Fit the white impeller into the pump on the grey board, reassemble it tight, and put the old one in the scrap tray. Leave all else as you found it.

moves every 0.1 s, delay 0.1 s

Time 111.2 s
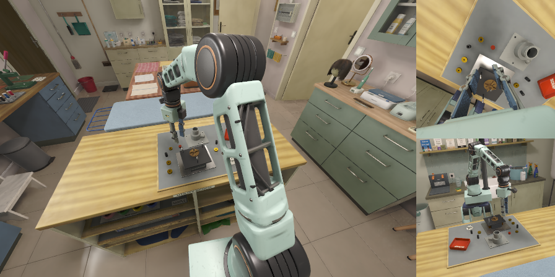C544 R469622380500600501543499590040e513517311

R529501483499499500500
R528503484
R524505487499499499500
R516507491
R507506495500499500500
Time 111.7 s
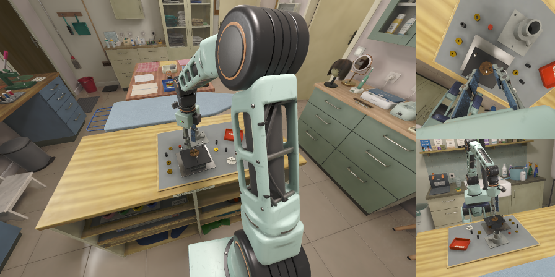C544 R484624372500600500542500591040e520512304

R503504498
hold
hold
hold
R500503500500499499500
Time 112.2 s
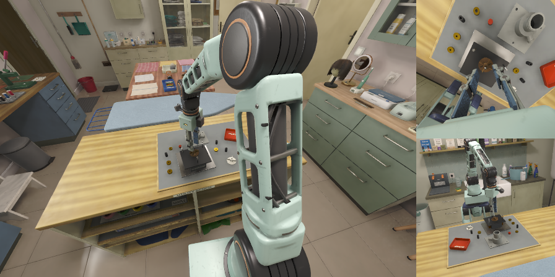C544 R485625371499600500541500591040e520511304

R500508501500498499500
R500515501
R500519500
R500518500
R500516500
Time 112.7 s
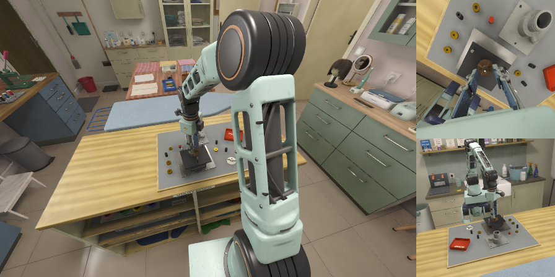C544 R485633371500600500540500592040e519514307

R500511500
R500507500
R500504500
hold
hold
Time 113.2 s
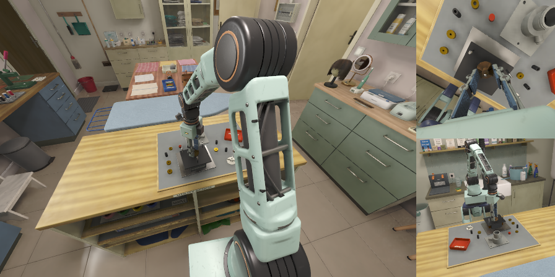C544 R485637372500600500540500592040e518515309

R500500500500500500490
R500500500500500500490
R500500500500500500490
R500500500500500500486
hold
hold
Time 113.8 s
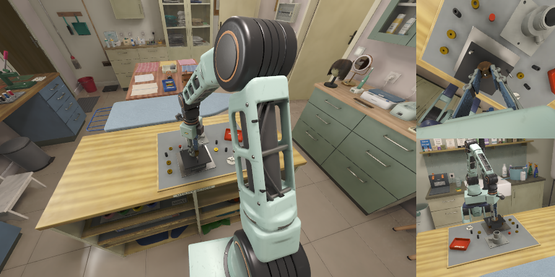C544 R485637371500600500540500592028e518515309

hold
hold
hold
hold
hold
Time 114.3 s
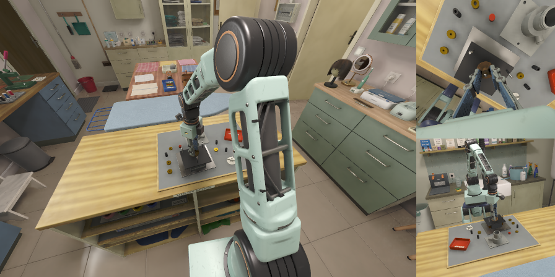C544 R485637371500600500539500592026e518515309

hold
R500498500
R500497500
R500496500
R500495500
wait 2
R500494500500523500500
R501494500500546500500
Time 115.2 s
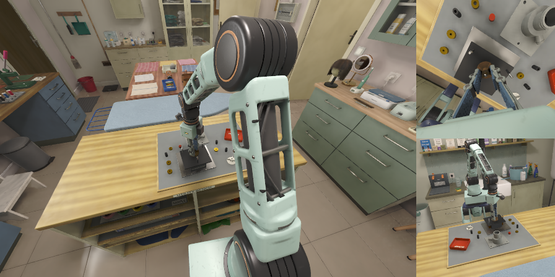C544 R485637371500600500543500590026e518515309

R500495500500554500500
R500495500500546500500
R500496500500509500500
R501496500501468500500
R501496500501450501500
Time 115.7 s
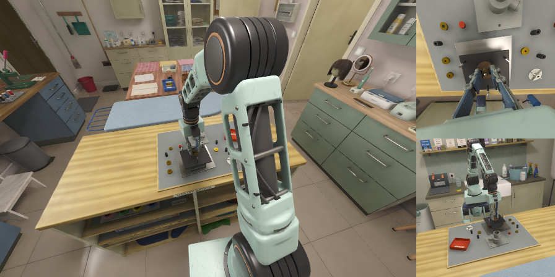C544 R485636371500600500584500555026e514514307

R501496500500450500500
R500497500500468500500
R500497500500488500500
hold
hold
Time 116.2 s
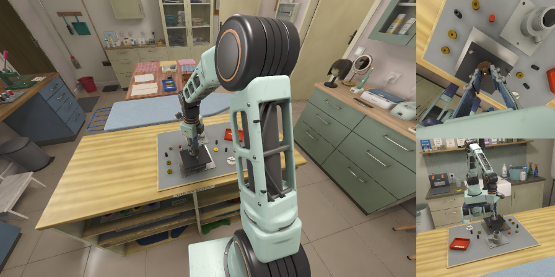C544 R485635371500600500539500592026e519514308

R501497500500523500500
R501497500500546500500
R500497500500554500500
R500497500500555500500
R500497500500555500500
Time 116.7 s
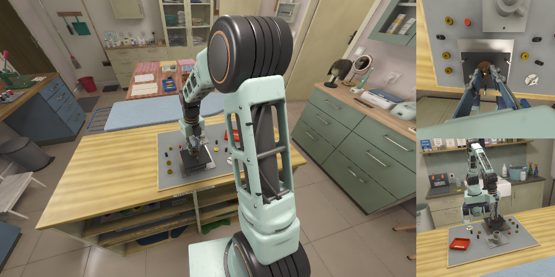C544 R485635371500600500591500540026e514514306

R500497500500554499500
R501497500500554499500
R501497500500547500500
R501497500500510500500
R501496500500469500500
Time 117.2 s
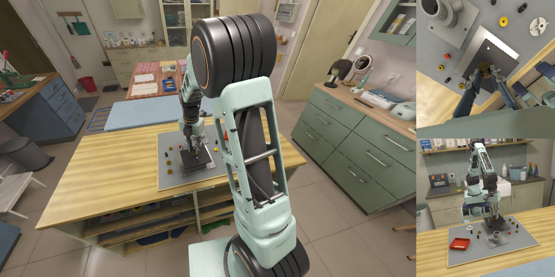C544 R485634371500600500593500464026e510514304

R501496500500449500500
R501496500500445500500
R501496500500445500500
R501496500501445500500
R501496500501446501500
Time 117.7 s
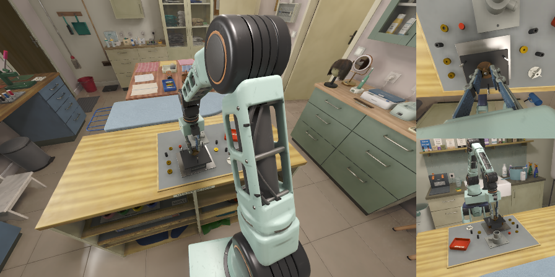C544 R485634371500600500578500562026e516514306

R500496500500449500500
R500497500500468500500
R500497500500489500500
hold
hold
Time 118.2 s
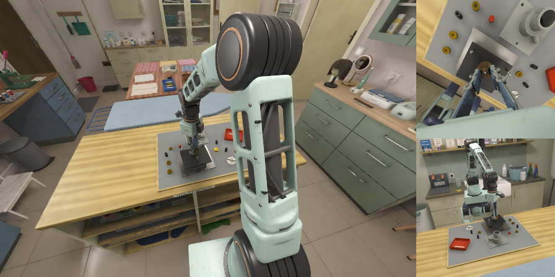C544 R485633371500600500540500592026e519514308

R501497500500522500500
R501496500500545500500
R500496500500555500500
R500496500500556500500
R500496500500555500500
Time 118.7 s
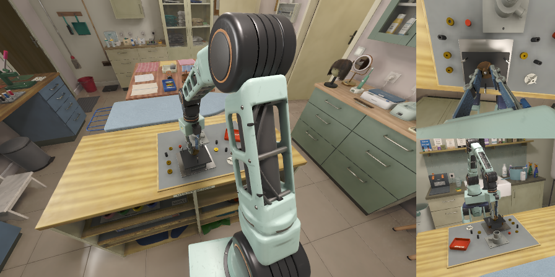C544 R485633371500600500587500549026e516513306

R500496500500554500500
R501496500500554500500
R501496500500546500500
R501496500500509499500
R501496500500469499500
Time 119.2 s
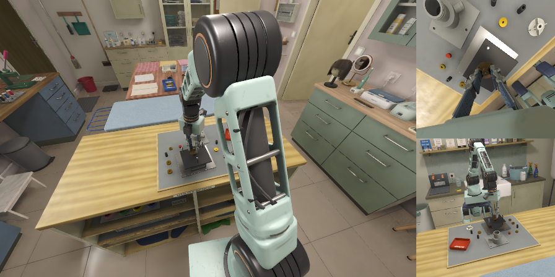C544 R485632371500600500593500464026e511513303

R501495500500449500500
R501495500500445501500
R501495500500445500500
R501496500501446500500
R500496500501445500500
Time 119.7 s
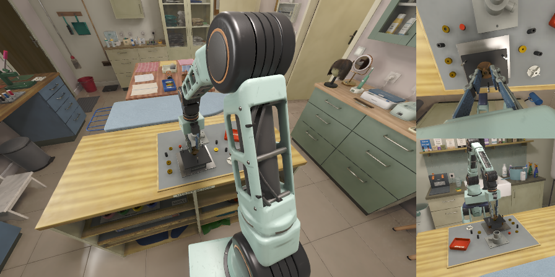C544 R485632371500600500578500562026e516513305

R501496500500449500500
R500496500500469500500
R500497500500488500500e499499498
hold
hold
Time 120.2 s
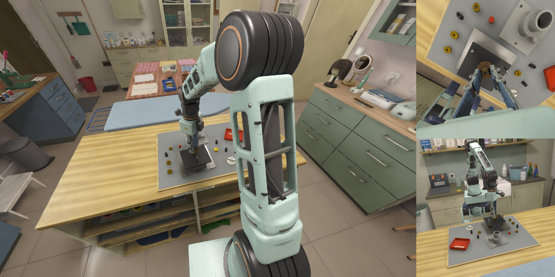C544 R485631371500600500539500592026e518513306

R501496500500523500500
R501495500500546500500
R500495500500554500500
R500495500500555500500
R500495500500555500500
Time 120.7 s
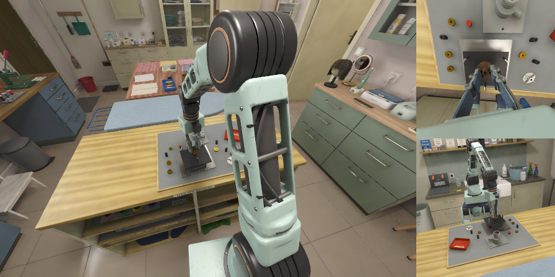C544 R485630371500600499591500541026e514513304

R500495500500555500500
R501495500500555500500
R501495500500547500500
R501495500500509499500
R501495500501469499500
